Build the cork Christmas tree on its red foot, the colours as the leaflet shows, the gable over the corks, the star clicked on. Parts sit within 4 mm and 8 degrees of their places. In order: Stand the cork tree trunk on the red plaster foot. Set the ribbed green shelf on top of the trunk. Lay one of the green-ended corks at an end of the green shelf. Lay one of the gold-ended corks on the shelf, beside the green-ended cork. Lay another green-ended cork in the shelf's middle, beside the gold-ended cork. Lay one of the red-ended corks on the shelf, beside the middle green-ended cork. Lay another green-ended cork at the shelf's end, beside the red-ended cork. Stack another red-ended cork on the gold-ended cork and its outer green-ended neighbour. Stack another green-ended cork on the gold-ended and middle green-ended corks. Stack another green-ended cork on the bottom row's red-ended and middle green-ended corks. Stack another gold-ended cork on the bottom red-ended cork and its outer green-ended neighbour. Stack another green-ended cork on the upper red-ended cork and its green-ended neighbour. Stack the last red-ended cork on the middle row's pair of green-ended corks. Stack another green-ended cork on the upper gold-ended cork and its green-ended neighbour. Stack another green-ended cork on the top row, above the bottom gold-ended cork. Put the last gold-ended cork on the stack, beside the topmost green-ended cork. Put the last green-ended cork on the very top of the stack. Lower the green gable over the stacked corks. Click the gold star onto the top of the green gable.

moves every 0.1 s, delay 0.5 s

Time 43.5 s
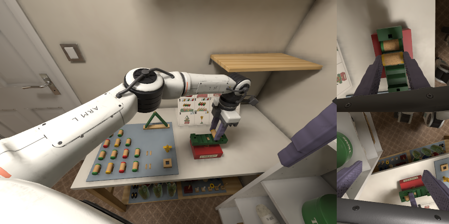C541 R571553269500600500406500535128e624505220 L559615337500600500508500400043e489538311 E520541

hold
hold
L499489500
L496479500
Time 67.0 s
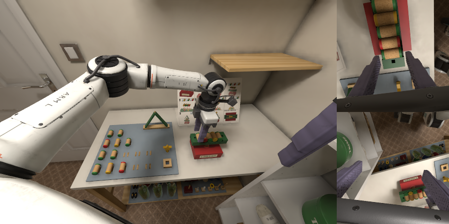C541 R571553269500600500406500535128e624505220 L535612334500600500507500400054e459532323 E520541

L447513485
L447514485
L447514485
L447513485e451505479
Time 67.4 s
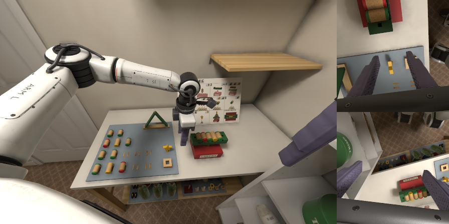C541 R571553269500600500406500535128e624505220 L516612328501600501507501400057e442529324 E520541

L448513485
L449514486
L448515486
L450515486
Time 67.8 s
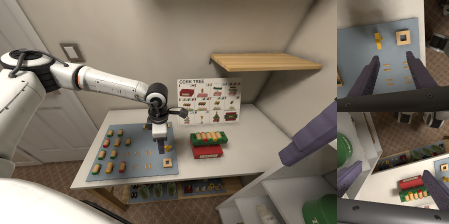C541 R571553269500600500406500535128e624505220 L490618321500600500508500400057e414532318 E520541

L455515487
L467514490
L479512494
L490507498
